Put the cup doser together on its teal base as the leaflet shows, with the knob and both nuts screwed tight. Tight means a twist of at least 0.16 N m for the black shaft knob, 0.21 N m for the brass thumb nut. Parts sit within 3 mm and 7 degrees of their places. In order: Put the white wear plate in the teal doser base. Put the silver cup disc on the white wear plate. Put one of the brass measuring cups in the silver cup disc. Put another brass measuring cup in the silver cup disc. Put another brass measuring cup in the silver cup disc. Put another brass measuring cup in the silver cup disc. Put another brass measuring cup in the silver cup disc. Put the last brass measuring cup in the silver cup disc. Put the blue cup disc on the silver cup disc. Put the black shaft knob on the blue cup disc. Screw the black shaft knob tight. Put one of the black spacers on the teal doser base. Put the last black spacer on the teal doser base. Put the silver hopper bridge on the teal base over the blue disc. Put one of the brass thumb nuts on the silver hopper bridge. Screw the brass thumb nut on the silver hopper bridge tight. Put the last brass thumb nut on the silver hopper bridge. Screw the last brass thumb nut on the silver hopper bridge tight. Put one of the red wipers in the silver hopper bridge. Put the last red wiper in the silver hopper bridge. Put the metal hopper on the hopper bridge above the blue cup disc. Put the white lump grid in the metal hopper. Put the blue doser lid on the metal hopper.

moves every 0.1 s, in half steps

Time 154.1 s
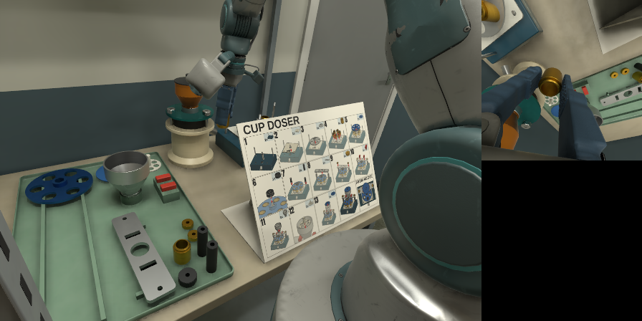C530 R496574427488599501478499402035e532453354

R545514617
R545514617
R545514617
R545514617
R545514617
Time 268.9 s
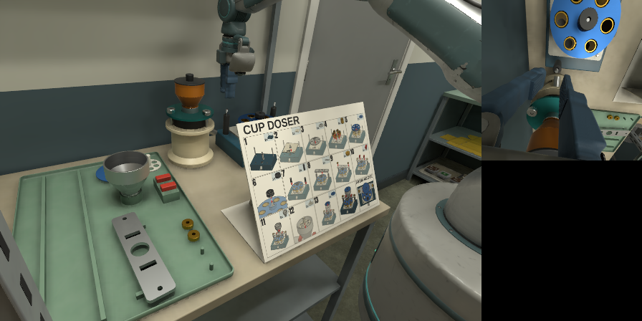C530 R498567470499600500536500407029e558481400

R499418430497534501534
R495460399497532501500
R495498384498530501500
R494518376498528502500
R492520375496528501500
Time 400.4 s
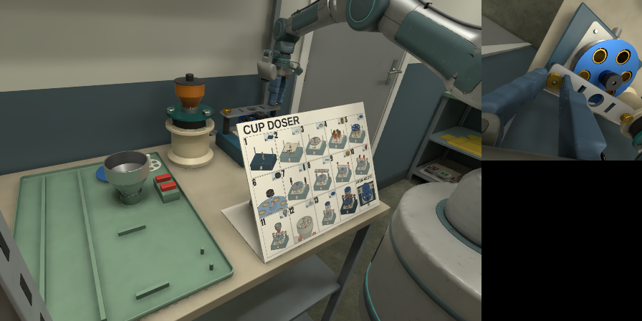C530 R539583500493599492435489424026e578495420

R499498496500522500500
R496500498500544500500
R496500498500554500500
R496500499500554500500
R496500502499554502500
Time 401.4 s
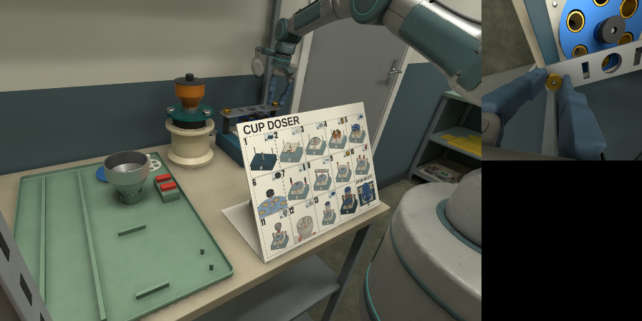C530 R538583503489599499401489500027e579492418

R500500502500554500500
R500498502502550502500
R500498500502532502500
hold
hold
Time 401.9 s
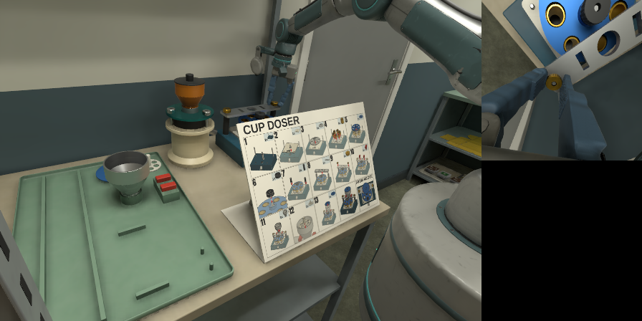C530 R538583503489599503405489529026e579490417

hold
R500498500500510500500
R501498502500524500500
R501498502500538500500
R501498502500544500500
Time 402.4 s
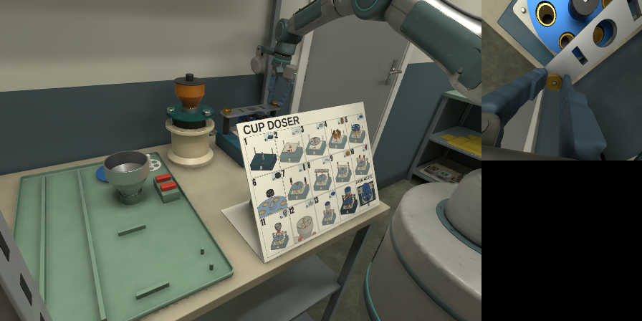C530 R538583504490599504412489547026e579490417

R500498500500532500500
hold
hold
hold
R499498498500502500514
R499498498500502500509
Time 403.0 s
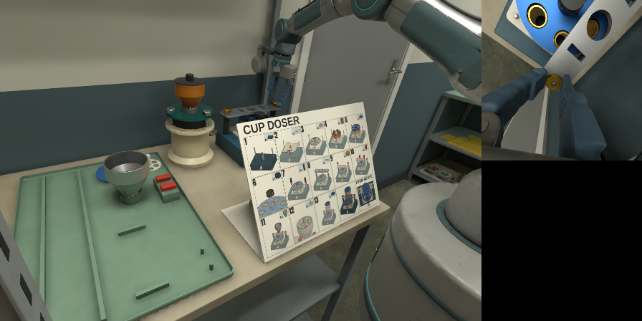C530 R538583505491599505417490555027e579490417

hold
R501498497
R501496494501488502500
R500496493501464502500
R499496491502460499464
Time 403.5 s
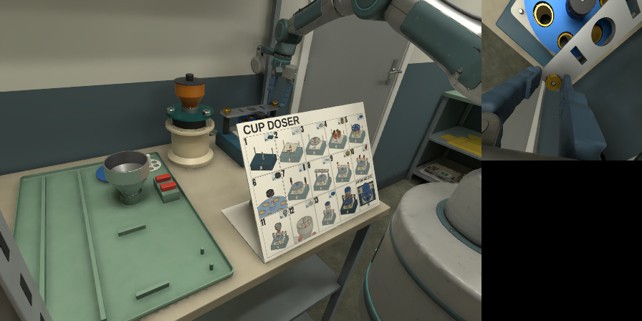C530 R538584504490599504410489542031e579489417

R499498494
R498498496500494500500
hold
R499498498500506500500
R500498500500514500500
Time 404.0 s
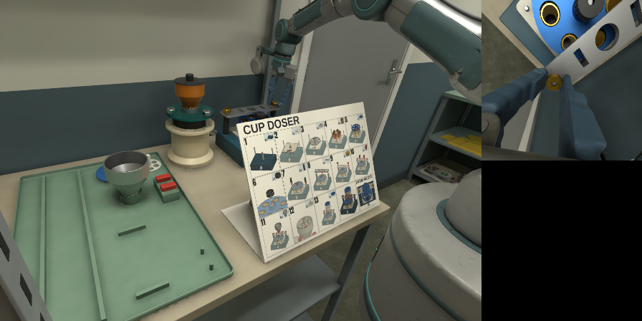C530 R538584504490599504408489539026e579490418

R499498498500516500500
hold
hold
R498496496501504502514
R498496496501504502509
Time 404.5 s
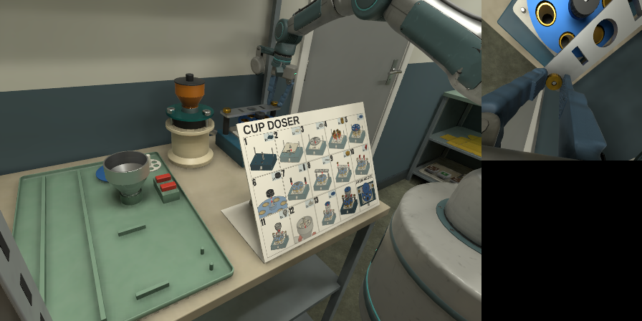C530 R538584504490599504411489544040e579489417

hold
hold
R501496497500500500500
hold
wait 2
R501482497
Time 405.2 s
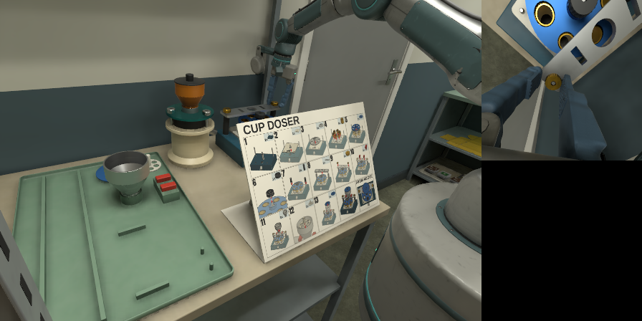C530 R538583504490599504411489544035e579489417

R499462494
R496442482500504500500
R494438461500508500490
R487460426502510499500
R482494389503512501500
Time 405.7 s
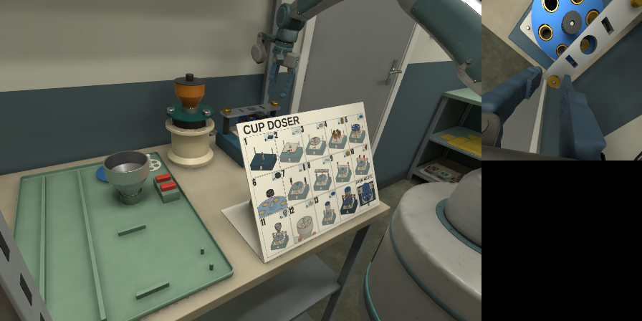C530 R536572497490599505413489548034e579476410

R478514373501512502500
R476514372500512500500
R470516375500512500500
R463516376500514500500
R455516381498514501500
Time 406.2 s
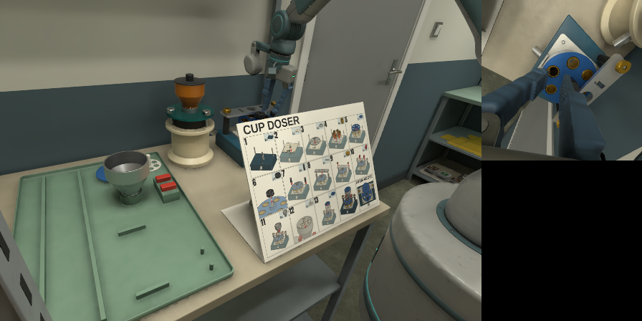C530 R529577464490599509420487558025e577458392

R447516385498512501500
R439518391500512500500
R434516392501512502500
R430516394500512503500
R426516397500512503500
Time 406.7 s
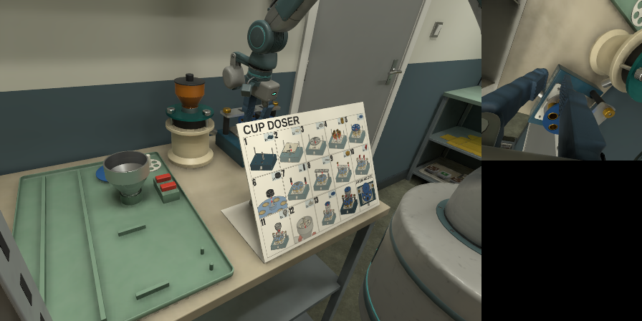C530 R512582435490599511427485567025e568453378

R419518403500514503500
R413516409500514503500
R407516417500512503500
R404516421500512503500
R398516428500512503500
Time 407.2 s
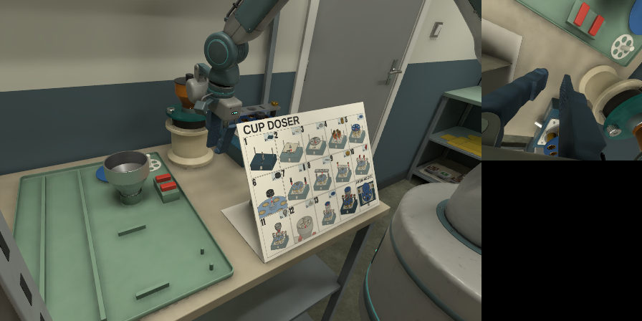C530 R488587412490599513436484575025e553458368

R395514435500512503500
R397516440500512503500
R406518445502512504500
R439536465502510504500
R473552486500506503500
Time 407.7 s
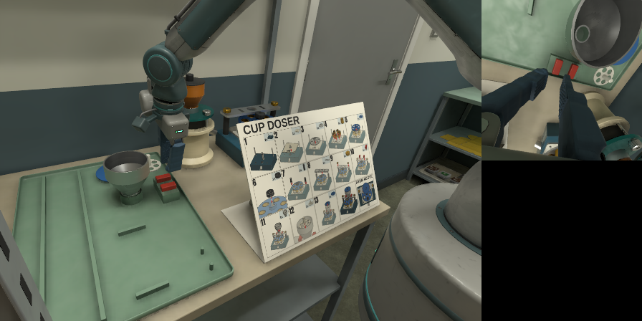C530 R462595397491598516445482582025e537472361

R494548501
R499528504
R503510502
hold
hold
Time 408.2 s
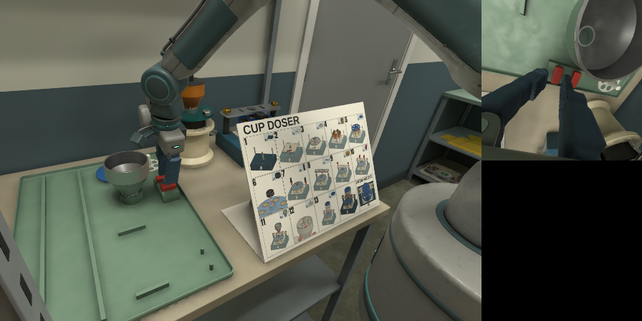C530 R461601397490598515446482582025e535475361

hold
hold
hold
R505496503
hold
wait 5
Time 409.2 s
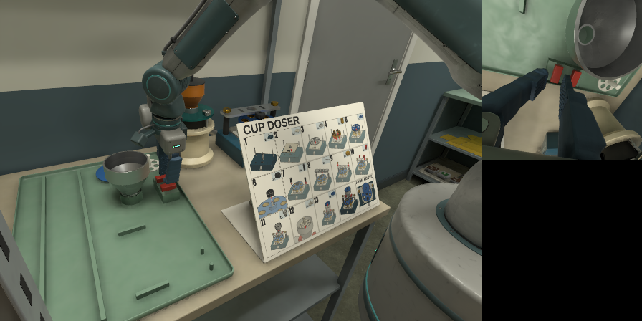C530 R462601398490598515446482582025e535475362

R503510502
R502524504
R500538507
R498542506
R499534504
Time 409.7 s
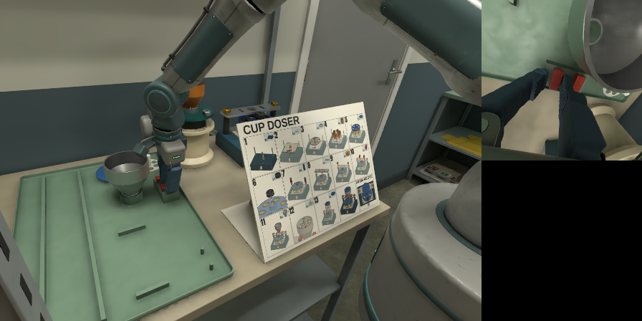C530 R461610399490598515446482582025e532480363

R501520503
R502506501
hold
hold
R504498498502502501475
hold
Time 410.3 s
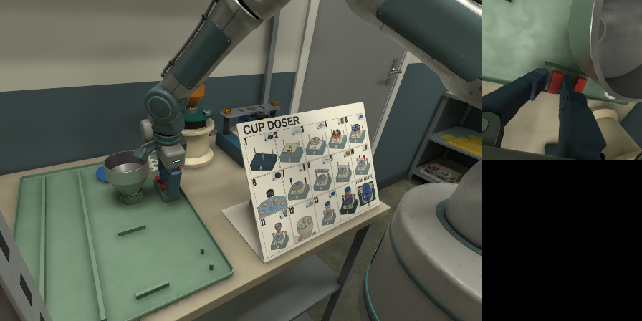C530 R461612400490598516446481582025e531482364

hold
hold
hold
hold
R502488501
R502474501
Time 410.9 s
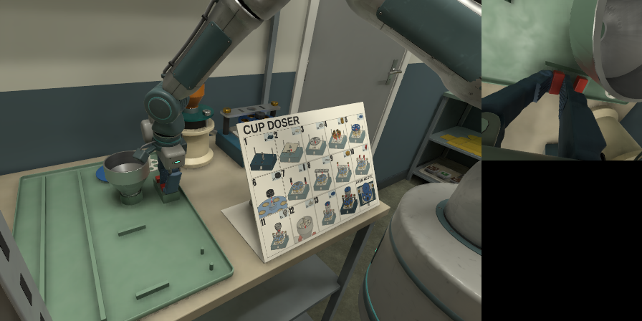C530 R461611400490598516447481583017e532481363

R503458499
R503446499
R503448499
R501460498
R503476499
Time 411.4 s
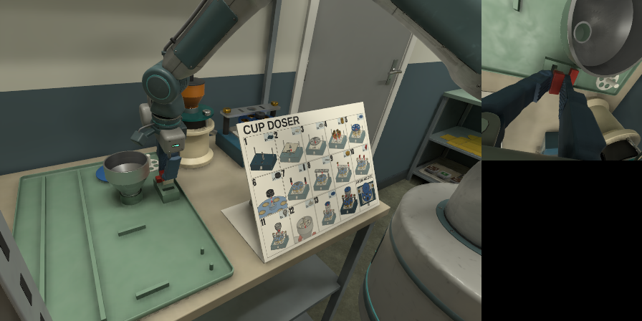C530 R461601400490598516447481582017e535475362

hold
hold
R503496499
R503496499
R503488499
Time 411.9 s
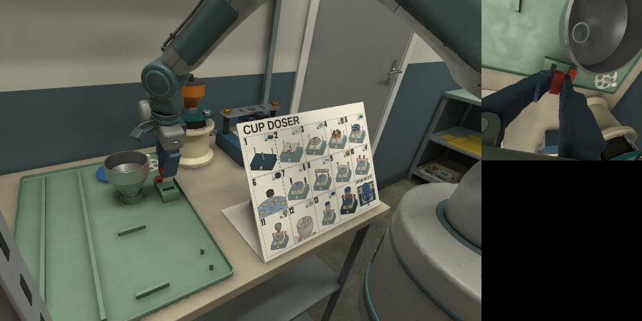C530 R461599400490598516447481582017e536474362

R503474499
R522462510
R559458526
R589460543
R605462551497498501500
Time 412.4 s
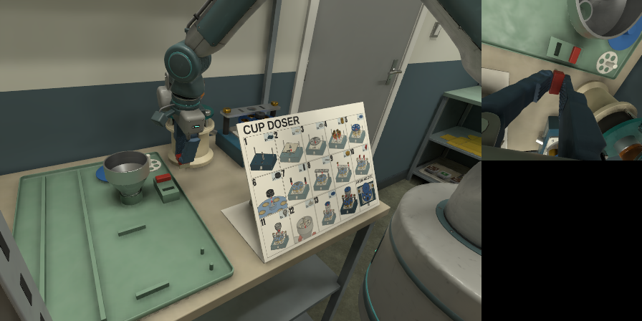C530 R474590406489598516447481582017e544465364

R607466555498496499500
R605466562499490497500
R600466567499482497500
R595466577498474496500
R587466584498464496500
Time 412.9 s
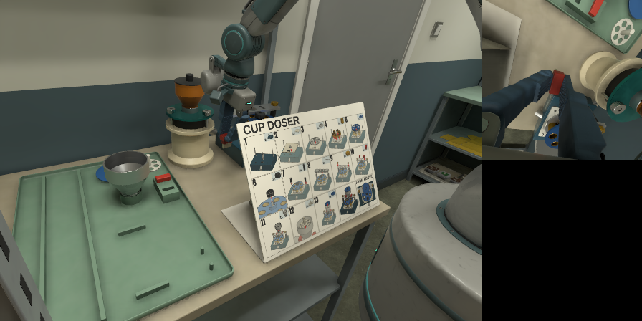C530 R500582424488598512434483573017e561454372

R579466589497454495500
R574464593497448497500
R571464597497444497500
R564464601497442499500
R554466605498442501500
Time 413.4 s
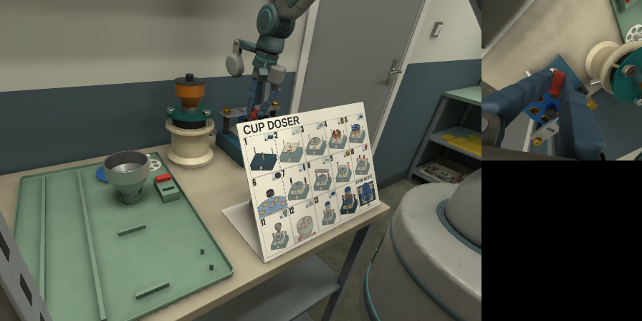C530 R519572453485599502405485528017e575455387

R545466609499442503500
R534466611499442502500
R526466615499442504500
R520468617500442506500
R515480611502442508500
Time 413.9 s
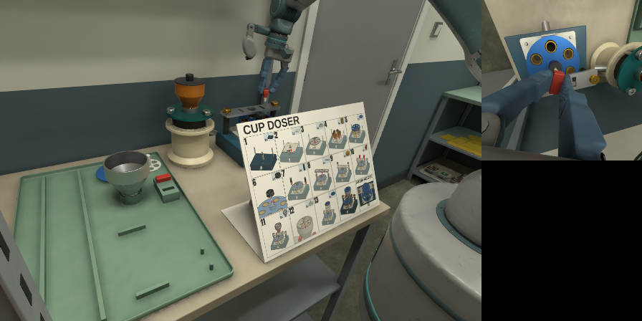C530 R526565481483598493404482481017e577468403

R511496599501442508500
R506522570502448509500
R501548530502460507500
R499552502502474505500
R499538495501486503500
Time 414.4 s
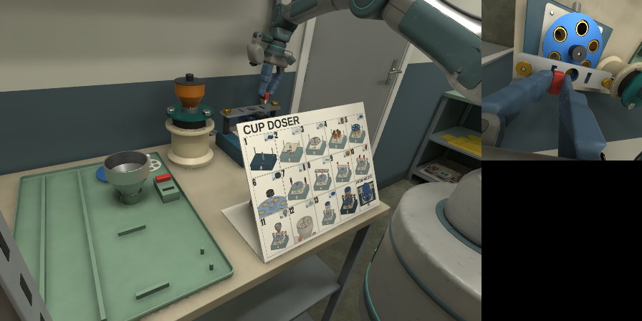C530 R527573493481597486418476447017e577489416

R500520496
R499508497
hold
hold
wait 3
R499498494
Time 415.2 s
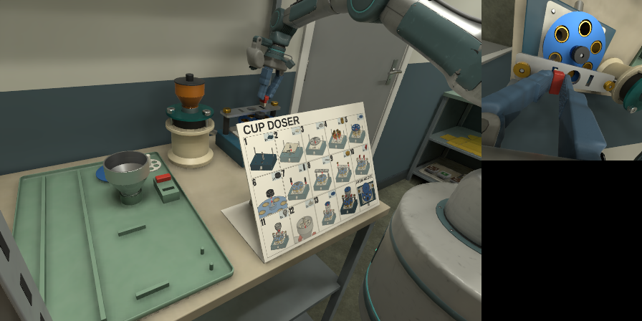C530 R527576493481597486419476447017e577491417

hold
R499496494502500501500
R501496496
hold
hold
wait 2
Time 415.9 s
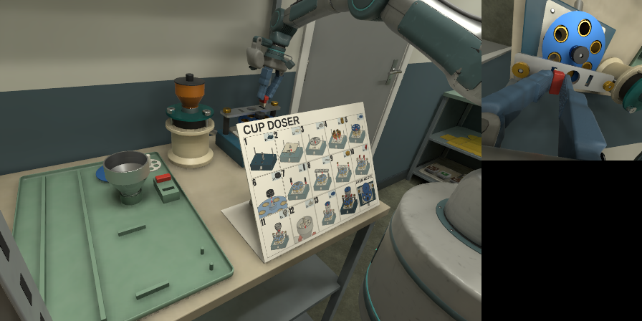C530 R527576493480597486419476447017e577490417

hold
R499504497
R499512497501500498500
R501520498
R501520498
R501520498
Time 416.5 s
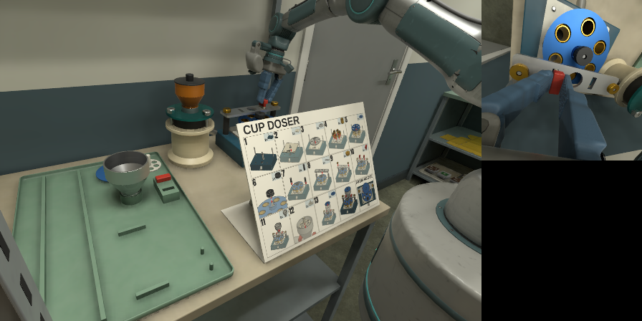C530 R527580493481597487419477446017e576492417

R501518496
R501516496
R501512496
R501506498
hold
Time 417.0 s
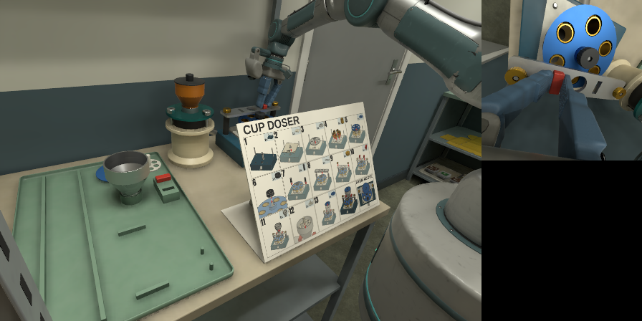C530 R527584493481597487419477446017e576493418

hold
R501498496500500500514
R501496496500500500506
hold
hold
hold
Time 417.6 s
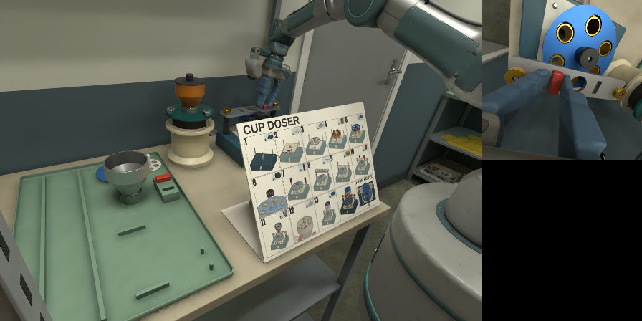C530 R527584493481597487419477446023e576493418

hold
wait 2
R499482497
R499462494
R497440483
R497430465500500500505
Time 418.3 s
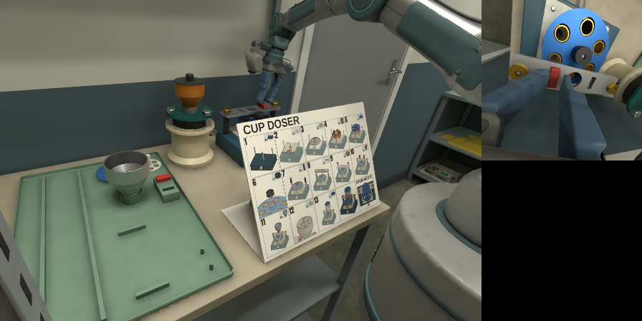C530 R526577492481597487419477446023e576489416

R490450428
R483480392
R476498374500502500500
R473498374499506497497
R467498378499512497500
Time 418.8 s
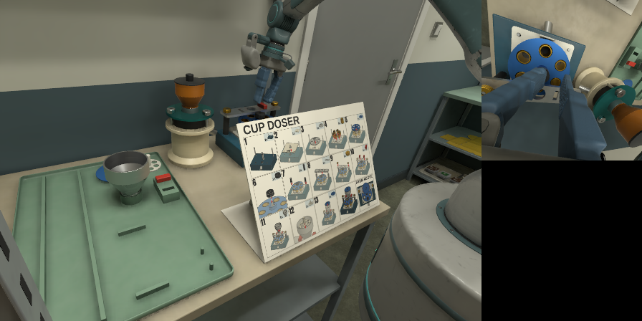C530 R521571466481597488418477448028e576465400

R458498383498520496500
R445498388499532495507
R437498394499540493500
R430498398501546494500
R424498403499552496500
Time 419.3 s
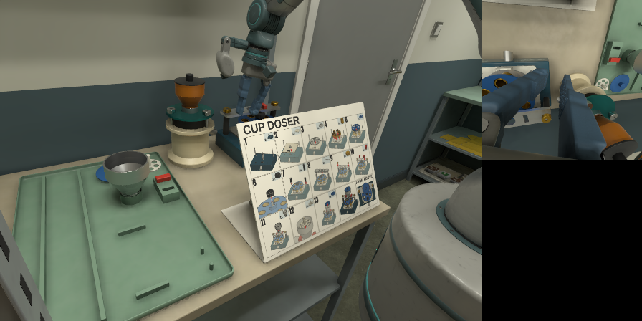C530 R506572437483598493405482476025e569455382

R417498408499554496500
R410500415501554496500
R404500427502554496500
R399498434502556498500
R393498443502556500500
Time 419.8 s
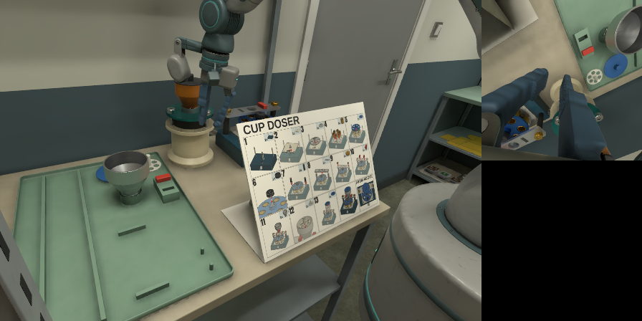C530 R481572416487599502404487525025e556456370

R391502451502554501500
R399524458503558503500
R416552465504564505500
R451582479503562505500
R482598494502554506500
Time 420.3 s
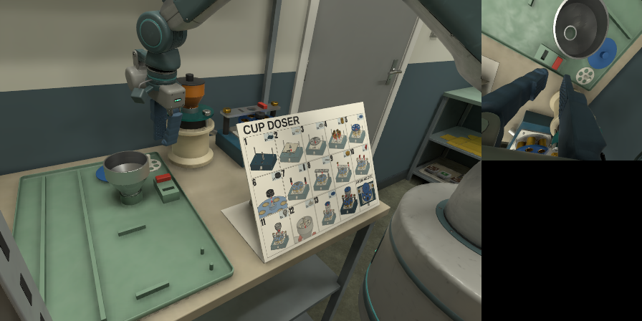C530 R457583406490599512431485570025e539471365

R500592503503538506500
R502572504503524505500
R502546504502512504500
R502528504
R503512502
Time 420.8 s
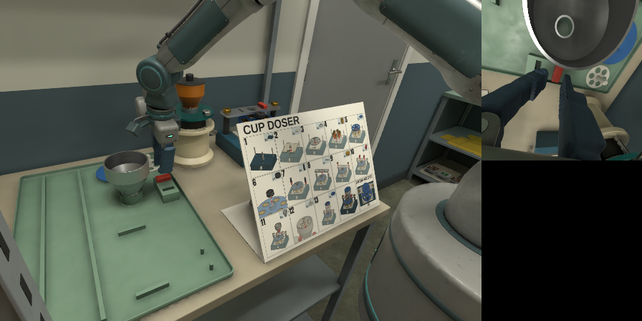C530 R456600407490598515447482583025e534480366

R503502499500500500500
hold
hold
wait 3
R505496503
hold
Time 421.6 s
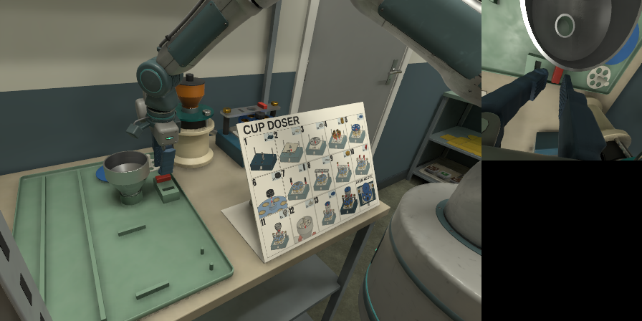C530 R456601407490598515447482583025e533481366

hold
hold
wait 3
R502510501
R500524504502502501500
R499538509
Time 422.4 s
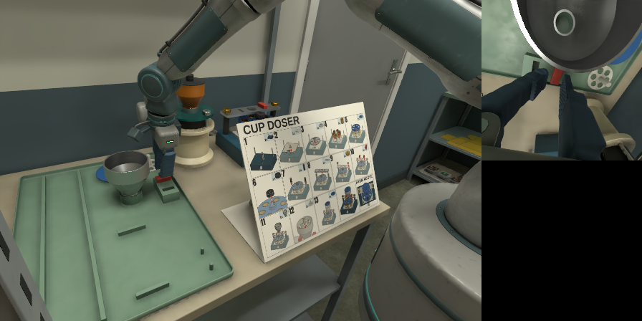C530 R456605408490598516448481583025e532483367

R497544508
R500536504
R502522501
R502506501
hold
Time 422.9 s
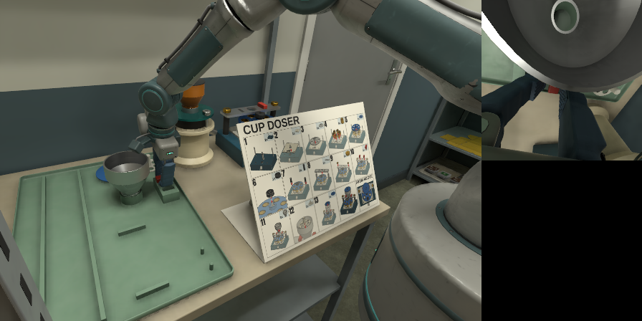C530 R455612409490598516448481583025e530488368

hold
R503498499500500500475
hold
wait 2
R503496499
hold
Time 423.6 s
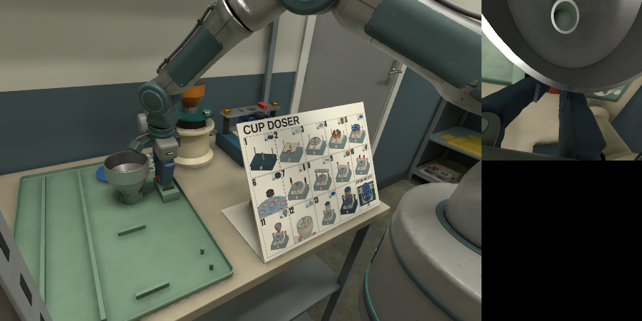C530 R455612409490598516448481583017e530489368

R503494499
R503482499
R503466499
R503452499
R503444499
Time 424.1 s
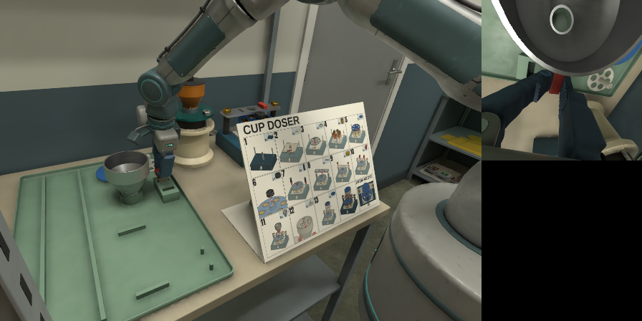C530 R455603409490598516448481583017e532483367

R503452499
R503466499
R503484499
hold
hold
hold
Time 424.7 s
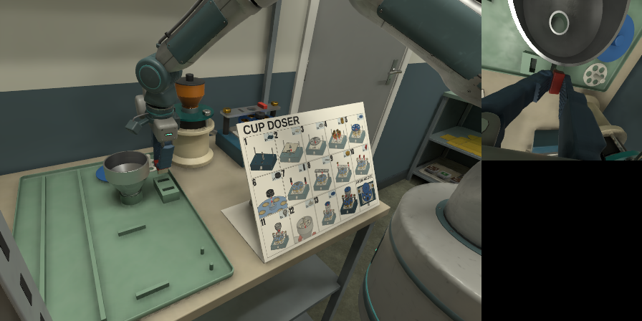C530 R455599409490598516448481583017e533481367

R503480499500492500500
R503460499498484499500
R504426498497470498500
R506402499495456497500
R517386504495444496500
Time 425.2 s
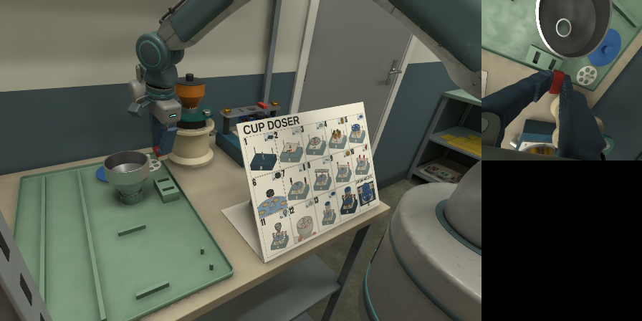C530 R455586409488599512431483570017e538474366

R537394508496436496500
R568422520496432498500
R597452531496432500500
R612478543495436503500
R613490552496438501500
